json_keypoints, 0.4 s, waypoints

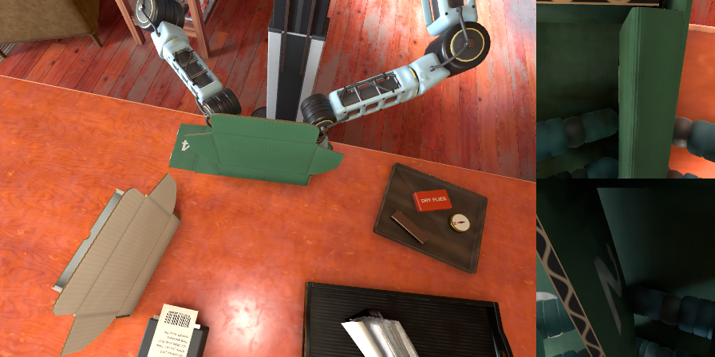R 460 -100 -7, 0 0 -100, -10 100 0, 0, tips 18 -6 107, 19 8 107, -19 7 105, -19 -7 105. L 432 122 0, 0 4 -100, -11 99 4, 9, tips 19 14 108, 19 -11 107, -19 -11 107, -19 13 107. Base. Camera 826 77 744, -38 -7 -92, -22 98 2
{"right": {"points": [460.0, -100.5, 113.4, 461.2, -110.1, -6.6, 459.3, -90.2, -6.6], "thumb": [18.5, -5.9, 107.2], "index": [18.6, 8.1, 107.2], "middle": [-18.6, 6.5, 105.3], "ring": [-18.6, -7.2, 105.1]}, "left": {"points": [432.5, 117.3, 119.7, 430.7, 136.7, 0.4, 433.7, 108.0, -0.8], "thumb": [18.6, 13.8, 107.9], "index": [18.6, -11.3, 106.9], "middle": [-18.6, -11.4, 107.4], "ring": [-18.6, 13.4, 106.8]}, "base": [0.0, 0.0, 0.000]}

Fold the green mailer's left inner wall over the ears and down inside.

{"right": {"points": [462.1, -101.7, 102.9, 462.1, -111.9, -17.1, 460.2, -92.0, -17.1], "thumb": [18.5, -2.0, 105.5], "index": [18.6, 2.2, 104.8], "middle": [-18.6, 0.9, 104.1], "ring": [-18.6, -2.2, 103.7]}, "left": {"points": [434.0, 117.2, 122.4, 431.8, 139.5, 3.1, 435.6, 103.6, 1.8], "thumb": [18.6, 17.4, 107.8], "index": [18.6, -14.8, 106.8], "middle": [-18.6, -14.8, 107.1], "ring": [-18.6, 17.0, 107.3]}, "base": [0.1, 0.0, 0.000]}
